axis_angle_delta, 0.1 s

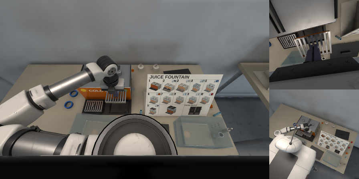R 539 107 195, 1 0 -100, -1 -100 0, 3. Base. Head 0 58. Camera 239 0 724, 53 0 -85, 0 -100 0

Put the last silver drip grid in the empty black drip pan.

position: 0.0 0.0 -3.2; rotation: 0.00 0.00 1.00 0.5; gripper: 0.0
base: 0.0 0.0 0.0
head: 0.0 -0.1
